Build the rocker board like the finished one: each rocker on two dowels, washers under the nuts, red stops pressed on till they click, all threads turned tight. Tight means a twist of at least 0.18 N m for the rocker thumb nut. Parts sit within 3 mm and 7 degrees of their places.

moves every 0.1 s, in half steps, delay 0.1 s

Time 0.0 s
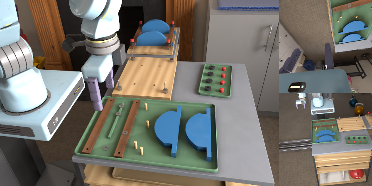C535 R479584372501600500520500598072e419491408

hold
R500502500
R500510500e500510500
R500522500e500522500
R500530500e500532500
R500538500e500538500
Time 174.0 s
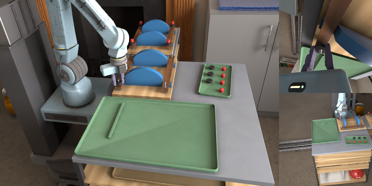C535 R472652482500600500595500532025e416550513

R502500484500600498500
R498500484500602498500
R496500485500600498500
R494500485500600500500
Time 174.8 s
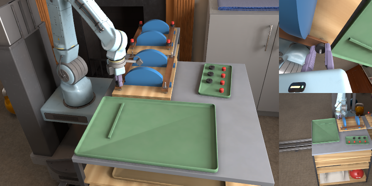C535 R470652478501600500535500406025e416550512

R486500496500602500500
R488500498500586500500
R492500499500544500500
R496500497500512500510
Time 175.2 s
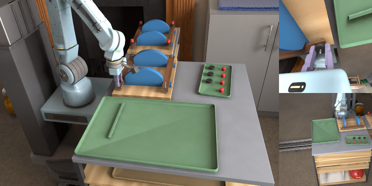C535 R468652478501600500470500405025e415550512

R496500497500502500508
R499500496500484500500
R507500495500446500500
R511500495500414500500
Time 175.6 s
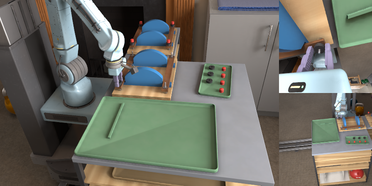C535 R468652477501600500478500403033e415550512

R512500498500402500500
R514500502500400500500
R513500506500400500500
R511500508500400500500
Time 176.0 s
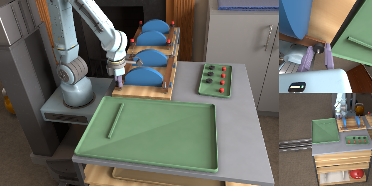C535 R471652477501600500549499413033e417550511

R509500509500398500500
R506500513498398500500
R504500513498400500500
R502500512500400500500
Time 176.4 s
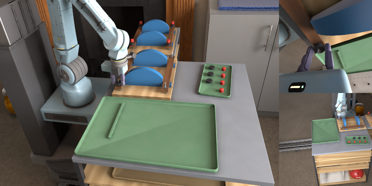C535 R473652479501600500596499471033e417550511

R500500514500398500500
R498500514500400500500
R494500513500400500500
R492500511498400500500
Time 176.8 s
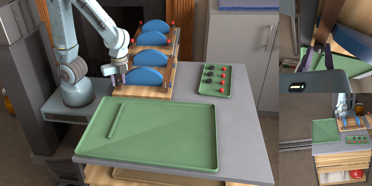C535 R473652482501600500589499546033e416550512

R491500509498402500500
R489500507500404500500
R487500506500404500500
R487500504498404500500
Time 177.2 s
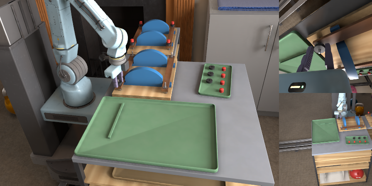C535 R470652484501600500535499594033e414550513

R488500500498406500500
R488500498500406500500e493500509
R488500496500406500500
R487500494500406500500
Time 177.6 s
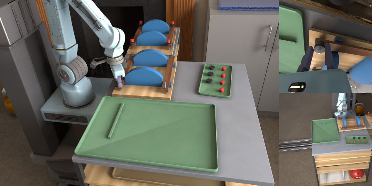C535 R468652484501600500465500593033e412550514

R489500492500406500500
R491500491500408500500
R493500489498408500500
R496500487498406500500
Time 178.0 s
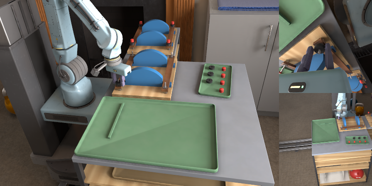C535 R465652482501600500412501548033e411550515

R498500488500406500500
R500500488500408500500
R502500488500408500500
R503500490500426500467
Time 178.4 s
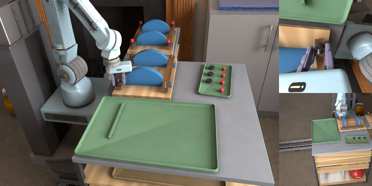C535 R465652480501600500402501479033e411550514

R507500497500462500500
hold
R500500500
hold
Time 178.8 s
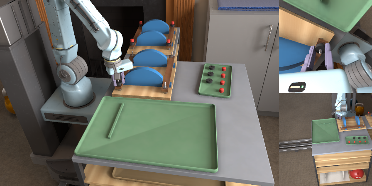C535 R466652479501600500411501455025e412550513

hold
hold
hold
R497500504500540500500
R497500508500580500500
